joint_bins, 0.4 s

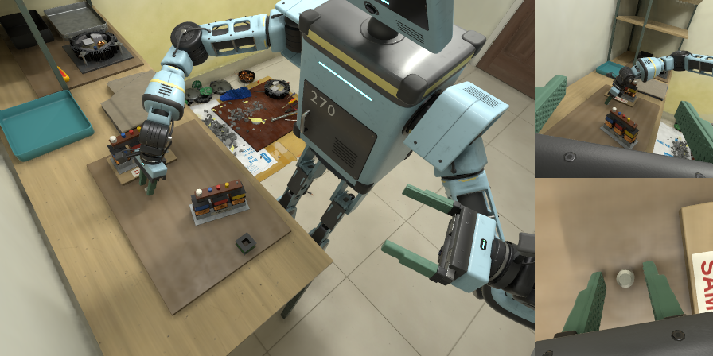R joints 83 45 -97 83 -117 54 48, 564 -295 858, 35 1 -94, 2 -100 -1, 39. L joints 27 51 30 120 -52 76 -29, 343 313 1306, 33 -94 -7, -94 -33 -1, 110. Torso joints 506. Base. Camera 683 326 1709, -44 -40 -81, -76 64 10

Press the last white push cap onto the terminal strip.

126 127 128 125 127 126 127 90 128 128 128 128 128 128 128 255 128 128 128 128
